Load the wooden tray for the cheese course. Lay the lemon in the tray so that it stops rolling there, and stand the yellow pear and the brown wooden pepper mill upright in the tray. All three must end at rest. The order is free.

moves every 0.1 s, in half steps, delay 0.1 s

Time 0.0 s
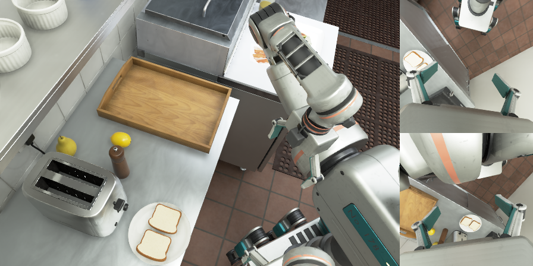C558 R578679343500600500545500411144e561637423 L559695266500600500545500411144e604647196

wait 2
R496500499500502500500
R493500496498506500500
R487498493496512501500e507500506
R480498491494518501500e510502511
R474498489491524502500e513502514
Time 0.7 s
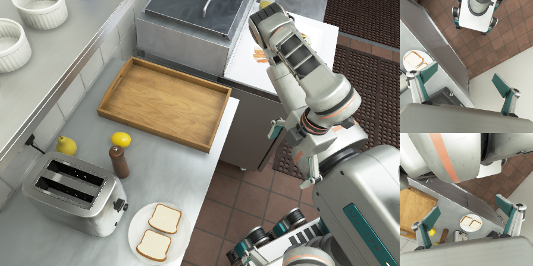C558 R577679343500600499542499409144e561637423 L559695266500600500545500411144e604647196

R466498487489530501500e515504516
R458496486487534501500e517506516
R452496486485540501500e520506519
R444496486484544500500e521508522
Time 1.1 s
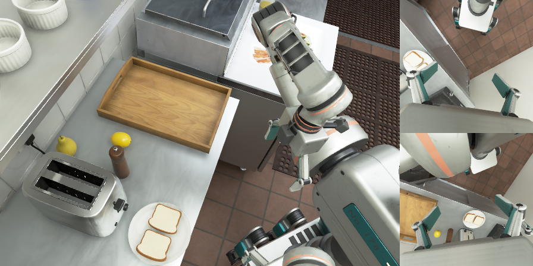C558 R572678341499600493527494404144e564638425 L559695266500600500545500411144e604647196

R437496489482548500500e523510524
R428494490480552499500e523512524
R421496493480558499500e524516527
R414496497478562499500e524518527
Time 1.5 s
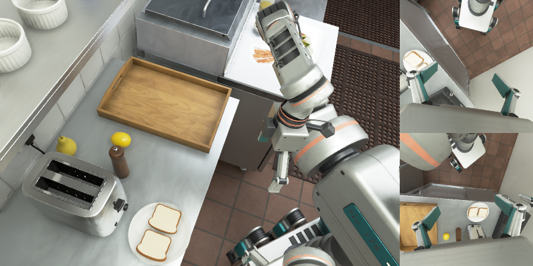C558 R562678339497599484500484401144e567640429 L559695266500600500545500411144e604647196

R409498502476564498500e526520529
R403498509474566498500e525522531
R397500516472568495500e525526531
R394504521471570493500e525530531
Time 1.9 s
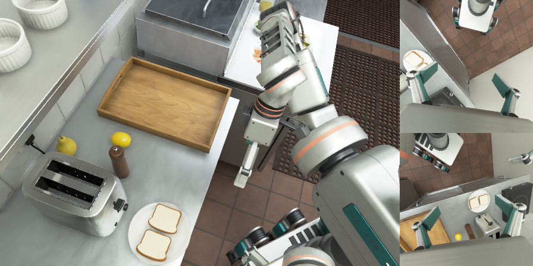C558 R546677339491596472464471411144e571643434 L559695266500600500545501411144e604647196

R390506528469572492500e523534530
R389510534469572492500e521534530
R389514541469572490500e520534528
R390520547468570488500e519536525
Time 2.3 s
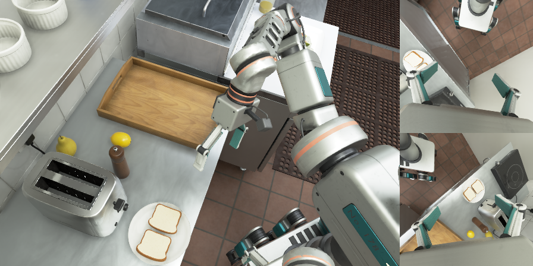C558 R528678343482590461431460440144e575648439 L559695266500600500545500411144e604647196

R389526551468570488500e517538525
R392532554468568488500e515542524
R398536555468566486500e513540522
R404540557468562486500e512538519
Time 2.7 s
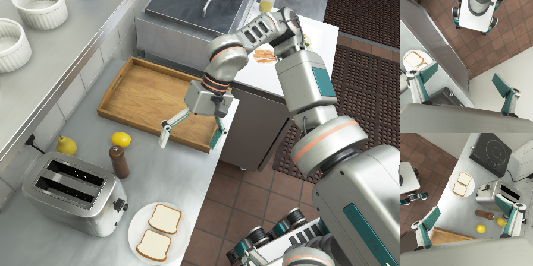C558 R509682351472584454411459480144e578655444 L559695266500600500545501411144e604647196

R408546556471560485500
R414550557473558485500
R421552555473554485500
R427552552474550487500e503536511
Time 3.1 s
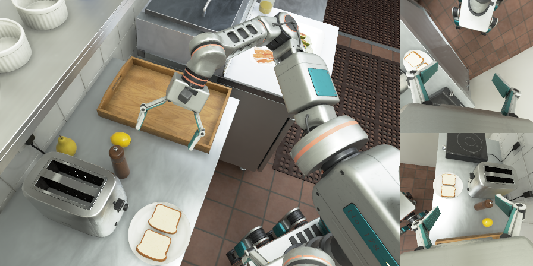C558 R494689361462579451407468520144e579661446 L559695266500600500545501411144e604647196

R435554548474546487500e503538511
R441554545478544488500e500534508
R447552540480540489500e497530505
R454550536482536489500e499528506
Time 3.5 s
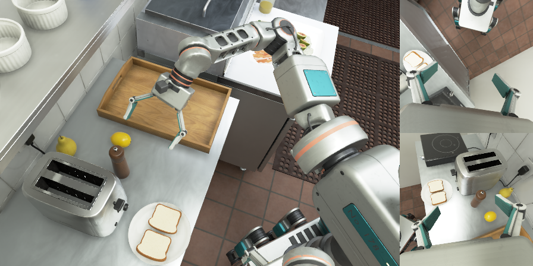C558 R482698369455574450415481549144e579668448 L559695266500600500545500411144e604647196

R459546531482530489500e497524503
R467542527483526492500e499522504
R472538522487524493500
R477532517491520494500
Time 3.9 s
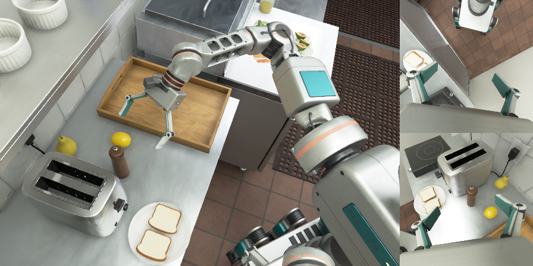C558 R474706375450572451425493566144e579672449 L559695266500600500545500411144e604647196

R482526514493516494500
R485520511495512497500e500512502
R490514508494508499500
R495506505
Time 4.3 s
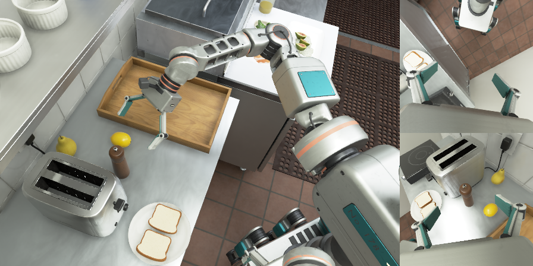C558 R471711377448571453432499573144e578674449 L559695266500600500545500411144e604647196

hold
hold
R497504497502500500460
R483526485502500500460
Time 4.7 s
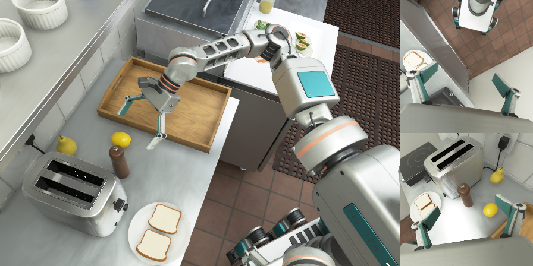C558 R470712378447570453434500575144e578675449 L559695266500600500545500411144e604647196

R467552467500500500460
R452576451
R444586445500500500460
R446584445500500500461
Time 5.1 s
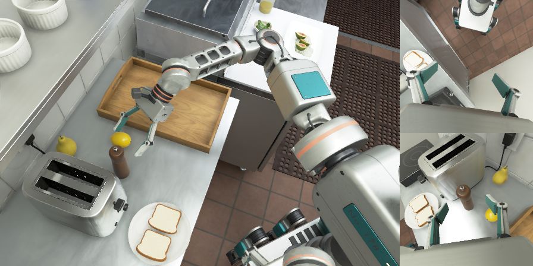C558 R465721372447571453433500575104e573678448 L559695266500600500545500411144e604647196

R452576451
R460564461
R470550472
R482530483
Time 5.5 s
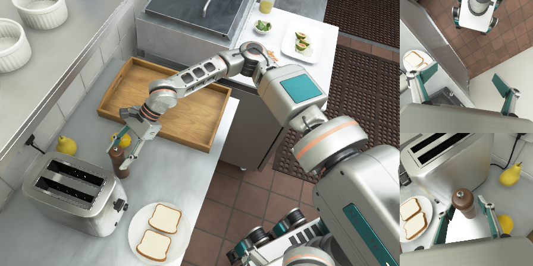C558 R457734365448571453433501574065e562688442 L559695266500600500545500411144e604647196

R492514492
hold
R500500500500500500462
hold
hold
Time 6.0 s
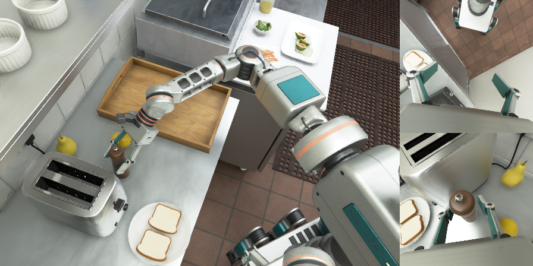C558 R455736363447571453433500575065e560691441 L559695266500600500545500411144e604647196

hold
hold
hold
R500496502
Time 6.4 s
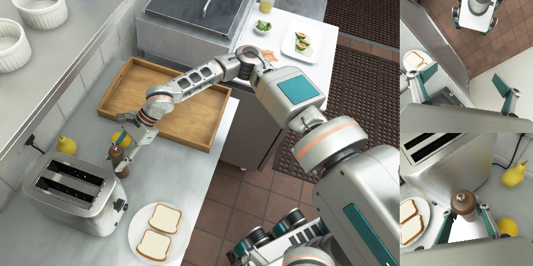C558 R455736363447571453433500574044e560691441 L559695266500600500545500411144e604647196

R501478504
R504454509
R511426523
R519412540
R522408551
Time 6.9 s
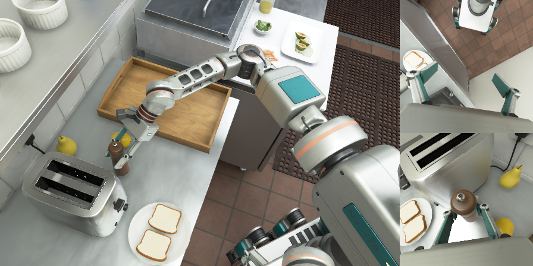C558 R456731364447571453433500575044e561689441 L559695266500600500545500411144e604647196

R524418551
R518444535500500500500
hold
hold
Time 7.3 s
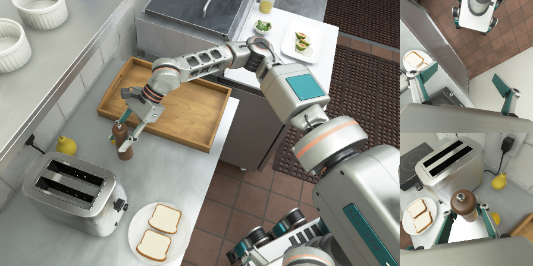C558 R459716372447571453433500575044e566683445 L559695266500600500545500411144e604647196

hold
R499500531
R501500562
R502500599
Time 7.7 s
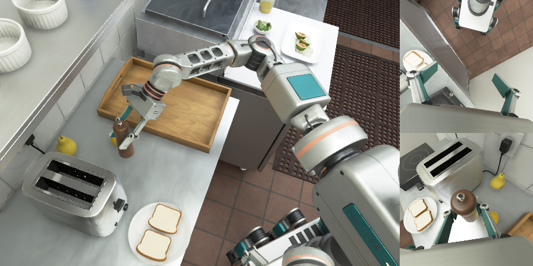C558 R460716374447571453433500575044e567683445 L559695266500600500545500411144e604647196

R504500618
R503498630e545474517
R504498633e540480514
R504498635e530490512
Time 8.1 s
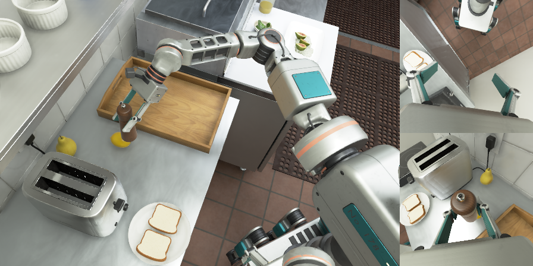C558 R460716392447570452433500574044e575677448 L559695266500600500545500411144e604647196

R504500635
R504506633
R504518627
R503542604
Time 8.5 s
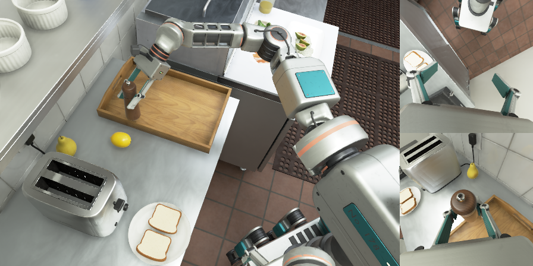C558 R460716415447570452433501574044e579676450 L559695266500600500545500411144e604646196

R502566577
R502578544
R502572519
R501556504
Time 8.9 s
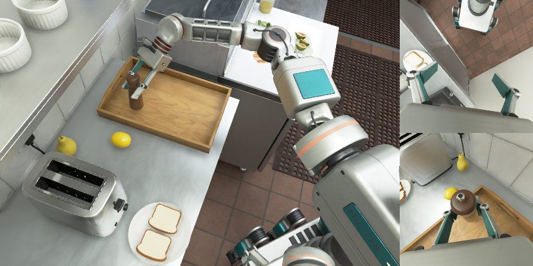C558 R461725430447570452433500574044e579677450 L559695266500600500545500411144e604647196

R502542499
R500524500
R500512500
hold
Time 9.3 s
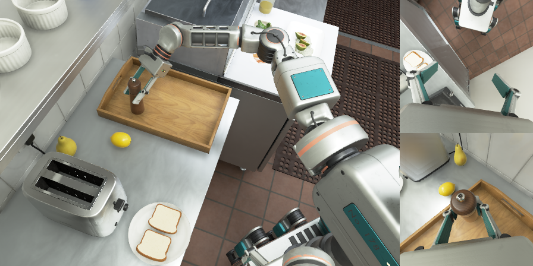C558 R461734430447571453433500575044e579678450 L559695266500600500545500411144e604646196

hold
hold
hold
R500500500500500500533
hold
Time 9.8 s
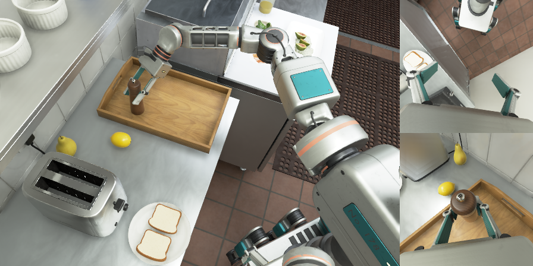C558 R461734430447571453433500575044e578678450 L559695266500600500545500411144e604646196

hold
hold
hold
hold
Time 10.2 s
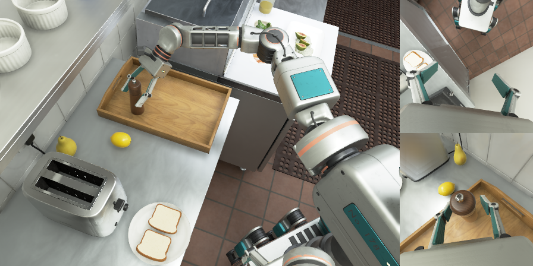C558 R461734430447571453433500575078e578678450 L559695266500600500545500411144e604646196

R502496500
R510476509
R518450517
R530420528500504500500
R534402529500508498500
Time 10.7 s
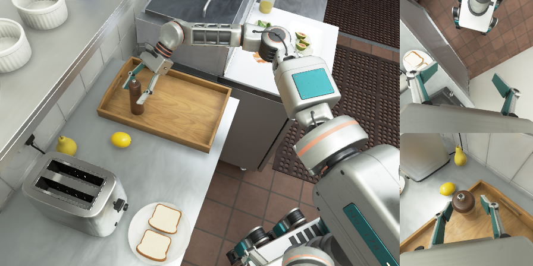C558 R463729432447571453433500575078e580677450 L559695266500600500545500411144e604647196

R517402513503514497500
R491416487503518497518e507480498
R456458452503520497500e475502492
R426498424501520496500
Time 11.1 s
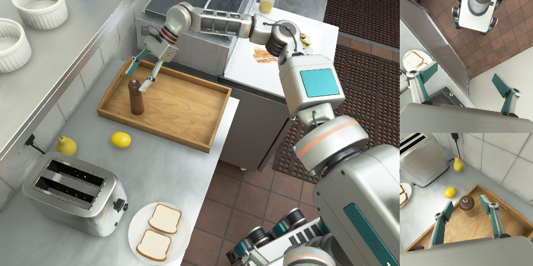C558 R465714433445572458440500580078e585671451 L559695266500600500545500411144e604646196

R410528408501518496500
R404538404501518496500
R402538404502518499500
R402538404502518499500
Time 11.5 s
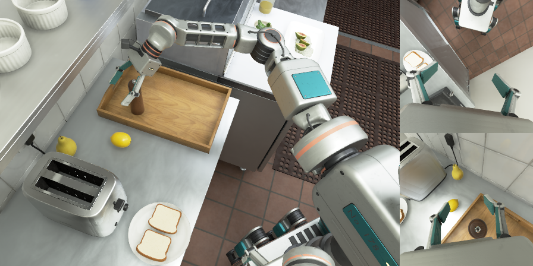C558 R450717418443574465449501586096e573677448 L559695266500600500545500411144e604647196

R403538402502518499500
R402538404502518499500
R402536404502518499500
R404536404502518499500
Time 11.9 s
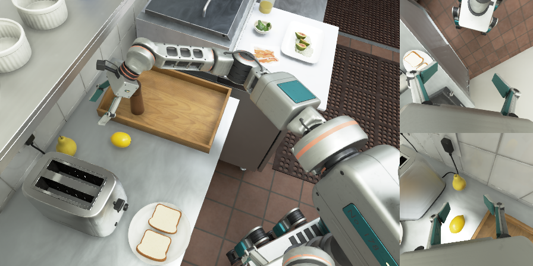C558 R434724402441576471458501591096e555694437 L559695266500600500545500411144e604647196

R415532411502516499500
R428528425504514499500
R454516454
R477508478
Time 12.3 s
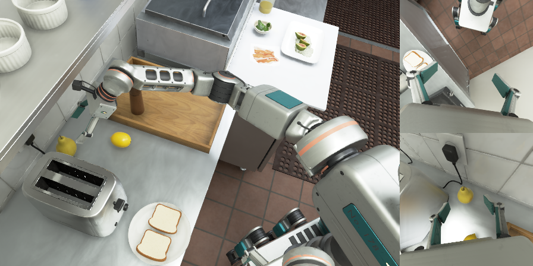C558 R420729387440577477466501594096e540702421 L559695266500600500545500411144e604647196

hold
hold
hold
hold
hold
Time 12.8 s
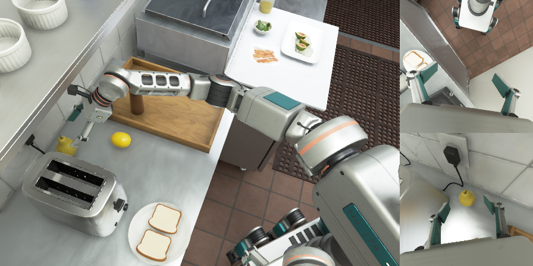C558 R418730386440577479467500594096e537702417 L559695266500600500545500411144e604647196

hold
R501500502
hold
hold
R500500502
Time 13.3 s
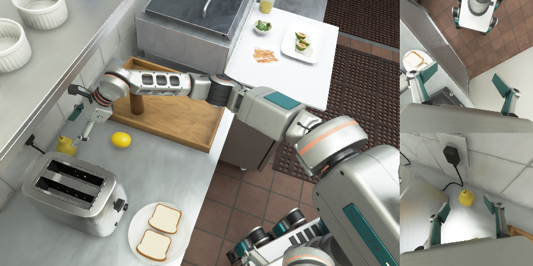C558 R418730386439577479467500594096e537702417 L559695266500600500545500411144e604647196

hold
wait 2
R487526495
R470556486
R455586481
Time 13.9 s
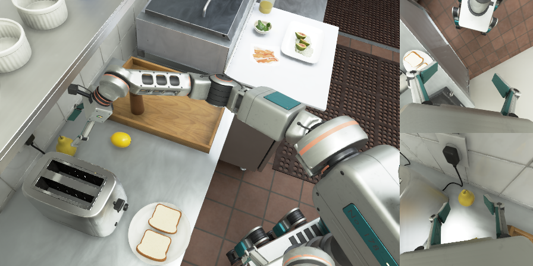C558 R418730386439577479467500594096e537702417 L559695266500600500545500411144e604647196

R450598477
R453592480
R459580482
R464564487
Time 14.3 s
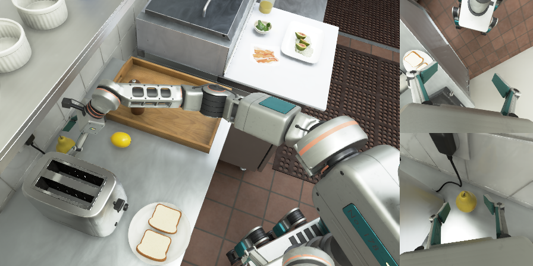C558 R409747383440577478466500594096e531708405 L559695266500600500545500411144e604647196

R472550489
R483532494
hold
hold
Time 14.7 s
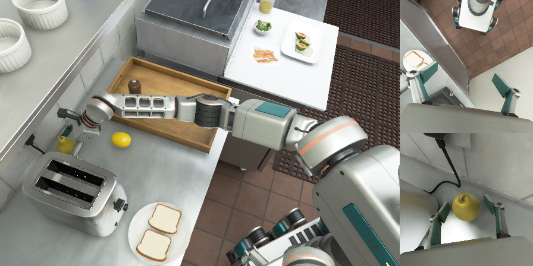C558 R405755381440577478466500594096e529709399 L559695266500600500545500411144e604647196

R500500500500502500464
hold
hold
R500500500
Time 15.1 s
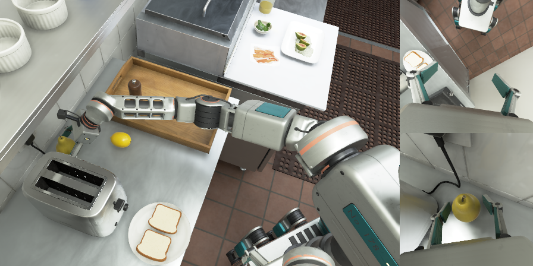C558 R405756381439577479467500594080e529709399 L559695266500600500545500411144e604647196

hold
hold
R500496500
R501478502
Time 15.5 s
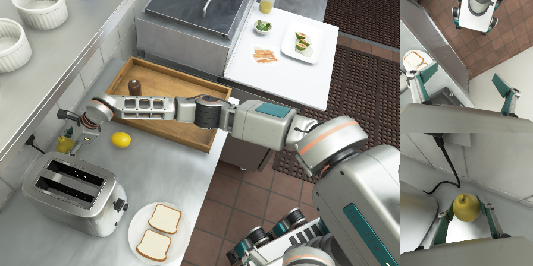C558 R405756381439577479467500595063e529709399 L559695266500600500545500411144e604647196

R507456506
R521428515
R537412526
R548410532
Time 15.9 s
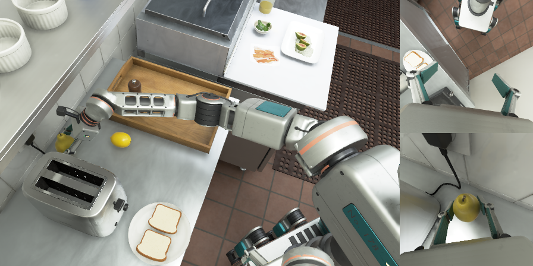C558 R406750382439577480468500595063e529708402 L559695266500600500545500411144e604647196

R548420532
R535446523
hold
R505490503
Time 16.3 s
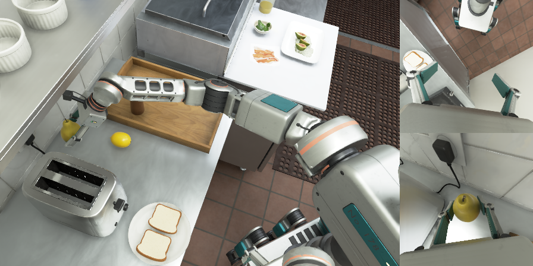C558 R413736387439577480468500595063e535704413 L559695266500600500545500411144e604647196

hold
hold
hold
hold
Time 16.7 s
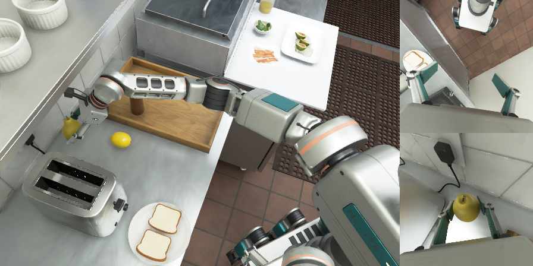C558 R414735387440577479467500595063e535703414 L559695266500600500545500411144e604647196

hold
R499500496
hold
hold
hold
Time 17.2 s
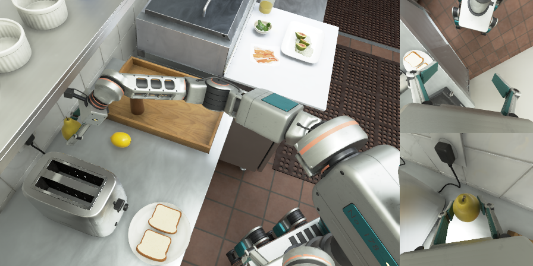C558 R414735387439577479467500595063e535703414 L559695266500600500545500411144e604647196

hold
R532494496500504500500
R564490491500508500500
R604484489500512500500
R627482486498514500500
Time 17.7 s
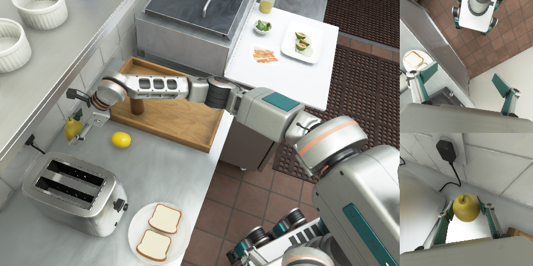C558 R417735386439577481470500595063e538703418 L559695266500600500545500411144e604647196

R640482485498514500500
R645486488499516498500
R645486505499516498500
R642488525499518498500
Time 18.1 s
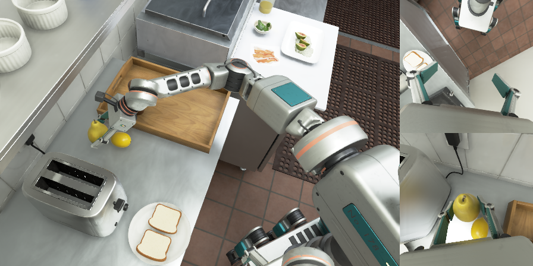C558 R439732384436576486478500598063e553698435 L559695266500600500545500411144e604647196

R634492552500518498500
R625496570501518496500e619370552
R616498588499518496500e622380538
R609498599499518498500
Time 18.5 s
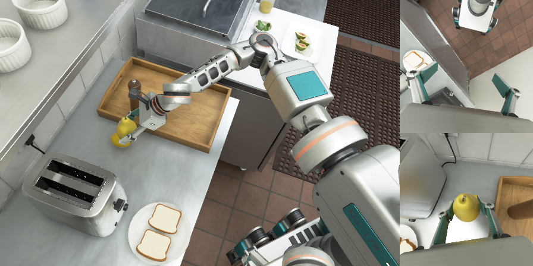C558 R462731390435576493489499599063e571678447 L559695266500600500545500411144e604647196

R600500611499518498500
R593504616500518498500
R579508623500518498500
R565514627500518498500
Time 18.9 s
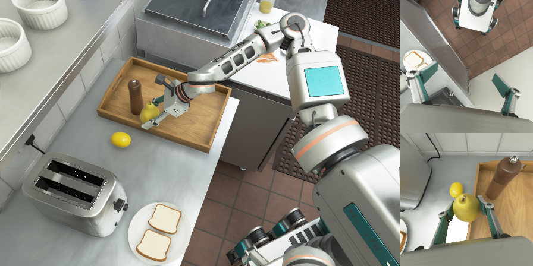C558 R479731408435576499499500600063e592661450 L559695266500600500545500411144e604647196

R547520635500518500500
R535530634500520500500
R521554616500520500500
R515576590500520498500
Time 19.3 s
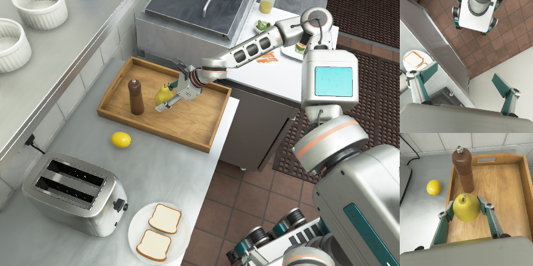C558 R488734430436576506509500600063e606656451 L559695266500600500545500411144e604647196

R507586553
R504582526502508499500
R502564507502504500500
R500546500
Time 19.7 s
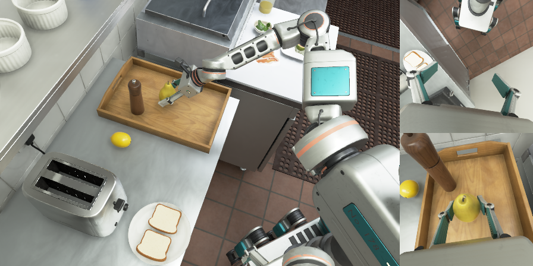C558 R490747442437577511518500598063e606660452 L559695266500600500545500411144e604647196

R500526500
hold
hold
hold
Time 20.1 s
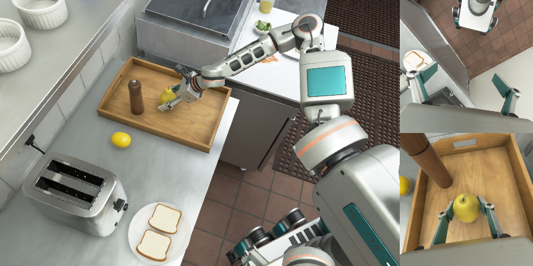C558 R490753442437576512519500598063e604664453 L559695266500600500545500411144e604647196

hold
hold
hold
R502498500
hold
hold
hold
R500500500500500500537
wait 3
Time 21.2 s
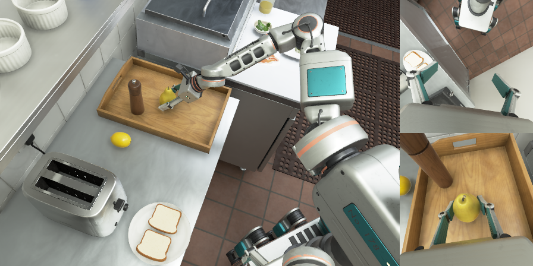C558 R490753442437577512519500598063e604664453 L559695266500600500545500411144e604646196

hold
hold
R502496500
R511476499
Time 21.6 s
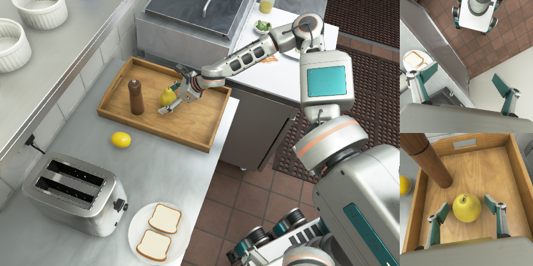C558 R490753442437577512519500598100e604663453 L559695266500600500545500411144e604647196

R521450497
R534418494499500494500
R544394490497502489500e549432475
R539380483496502483500e544428472
